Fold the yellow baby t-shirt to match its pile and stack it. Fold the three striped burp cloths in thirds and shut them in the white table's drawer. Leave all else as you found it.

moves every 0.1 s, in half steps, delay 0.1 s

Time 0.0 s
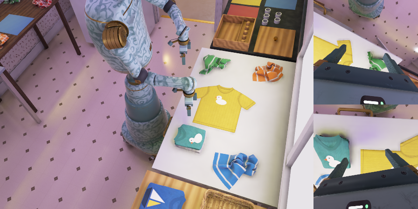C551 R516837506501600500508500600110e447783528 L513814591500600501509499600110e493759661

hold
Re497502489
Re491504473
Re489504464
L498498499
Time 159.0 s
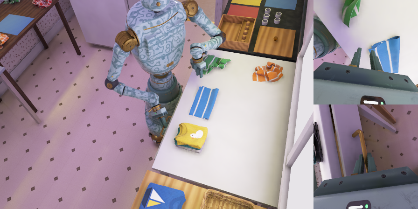C551 R474888504535566434428565526012e389826558 L537849580510599486556483419026e576818641

R484500506
R475500509
R465500513
R458500517e466480503
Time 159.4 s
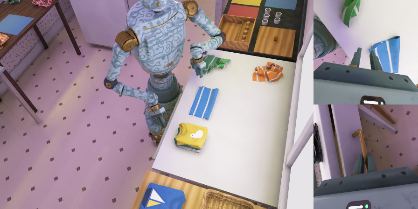C551 R472888505535566434429565526012e388825559 L537849580510599486556483419026e576818641

R453500518
R453500518
R453500518
R453500518
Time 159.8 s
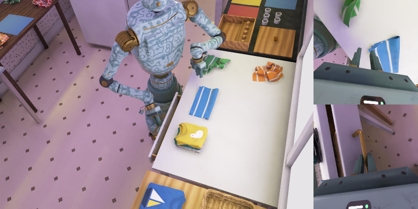C551 R464888508535566434429565526012e381822560 L537849580510599486556483419026e576818641

R453500518
R453498518
R453498518
R456498517
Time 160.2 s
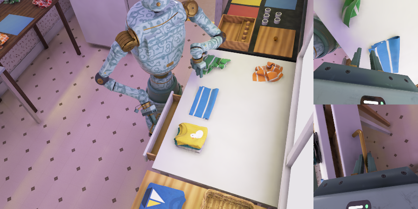C551 R455888512535566434429565526012e373816562 L537849580510599486556483419026e576818641

R456498517
R455498519
R453498518
R456498517
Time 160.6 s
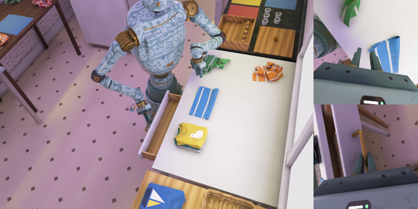C551 R447888515535566434429565527012e368811564 L537849580510599486556483419026e576818641

R463498515
R472498511
hold
hold
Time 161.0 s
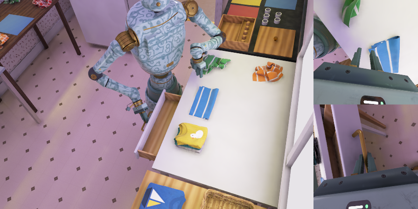C551 R442888517535566434429565527012e365809565 L537849580510599486556483419026e576818641

hold
R491498504
R486498506
R481498507
R481498507
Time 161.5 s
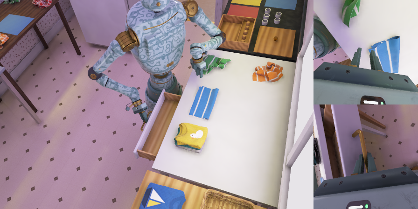C551 R441888517535566434428565527012e365808566 L537849580510599486556483419026e576818641

R481498507
R481498507
R481498507
R483498508
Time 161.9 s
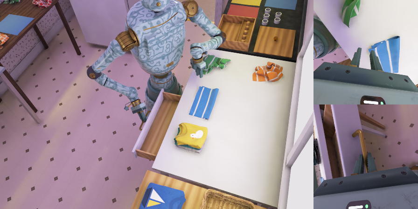C551 R438888518535566434429565527012e364807566 L537849580510599486556483419026e576818641

R481498507
R481498507
R481498507
R481498507
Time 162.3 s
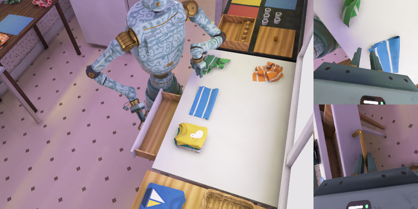C551 R436888519535566434429565527012e362805567 L537849580510599486556483419026e576818641

R481498507
R481498507
R481498507
R481498507
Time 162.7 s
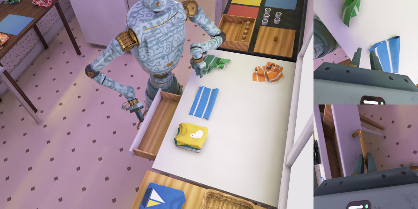C551 R434888520535566434429565527012e361804567 L537849580510599486556483419026e576818641

R481498507
R483498508
R483498508
R481498507e494488492
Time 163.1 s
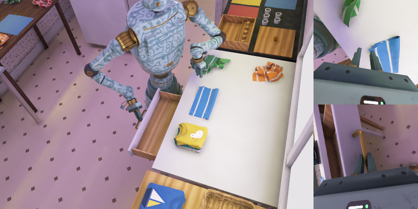C551 R431888521535566434429565527012e360802568 L537849580510599486556483419026e576818641

R481498509e494486492
R481496507e492486498
R481496507e493490502
R483496508e493490502
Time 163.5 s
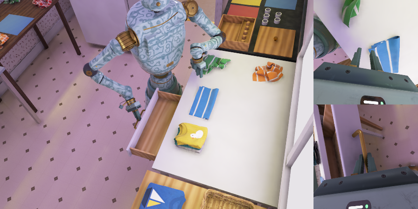C551 R429888521535566434428565527012e359800567 L537849580510599486557483419026e576817641

R483496508e493490502
R483496508e493490502
R481496507e493488502
R483496508
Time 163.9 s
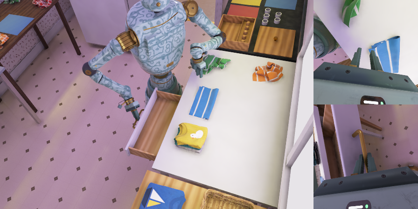C551 R427888522535566434428565527012e358799567 L537849580510599486556483419026e576818640

R481496507
R481496507
R483496508
R483496508
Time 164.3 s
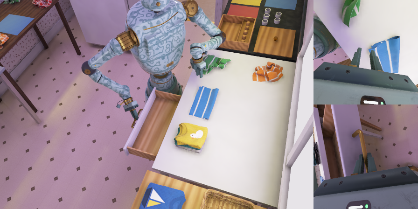C551 R424888523535566434428565527012e357797568 L537849580510599486556483419026e576818641

R481496507
R481496507
R483496508
R483496508
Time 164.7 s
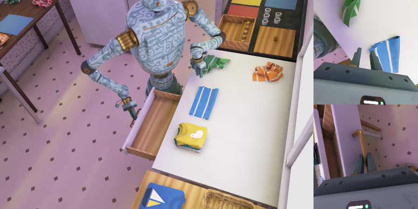C551 R422888524535566434428565527012e357796568 L537849580510599486556483419026e576818641

R483496508
R481496507
R481496507
R483496508
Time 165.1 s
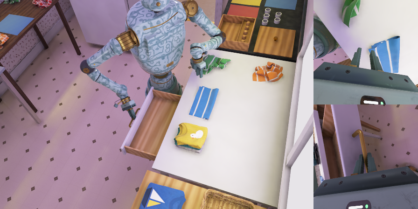C551 R419888525535566434428565527012e356794568 L537849580510599486556483419026e576818641

R483496508
R481496507
R481496509
R481496507
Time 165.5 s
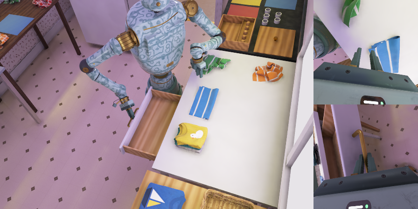C551 R417888526535566434428565527012e355793569 L537849580510599486556483419026e576818641

R483496508
R483496508
R483496508
R481496507
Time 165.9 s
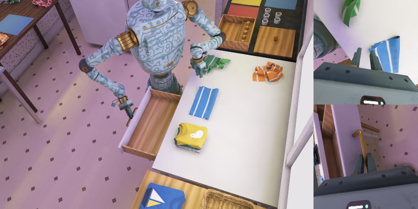C551 R415888527535566434428565527012e355792569 L537849580510599486556483419026e576818641

R481496507
R483496508
R483496508
R483496508
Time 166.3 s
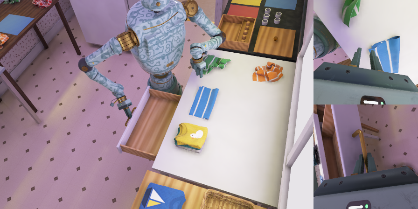C551 R413888527535566434428565527012e354791569 L537849580510599486556483419026e576818641

R483496508e495492511
R487496509e494496529
R489496509e495500548
R485496510e496500559
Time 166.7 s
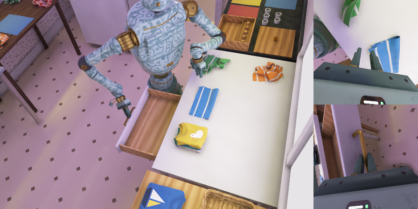C551 R411888528535566434428564527012e353791574 L537849580510599486556483419026e576818640

R476496512499502502500e498498566
R478496511e503502571
R485496508e510508577
R485496508e515510581
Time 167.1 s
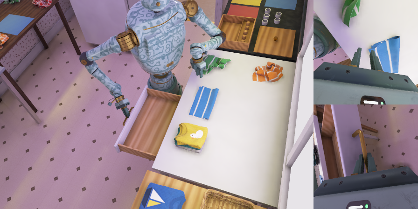C551 R409888529535567434428564527012e353791583 L537849580510599486556483419026e576818641

R478496511e519510580
R474496511499502502500e525510582
R477496508e531514581
R481496507e538518579
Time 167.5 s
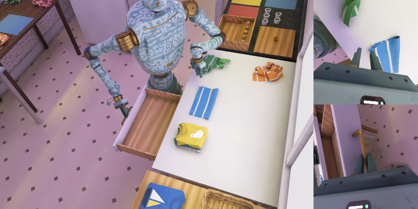C551 R406888530535567434428564526012e359795603 L537849580510599486557483419026e576818641

R479496507e544520573
R476496510e549518572
R476496512499504502500e545516560
R500498500500500500500e492496492
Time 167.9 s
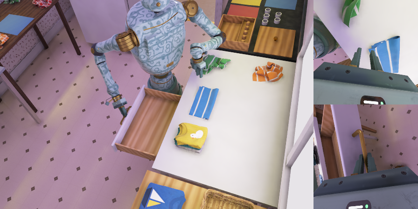C551 R404888530536567434428564526012e368800615 L537849580510599486556483419026e577818640

R502498501499502502500e458474451
Re468480464
Re492494492
hold
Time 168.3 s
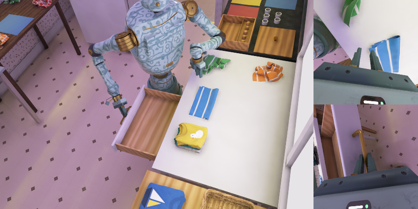C551 R404888530535567434428564527012e362797609 L537849580510599486556483419026e576818641

hold
R499498502500500500515e491492489
R499498502500502500500e482486476
R499498502
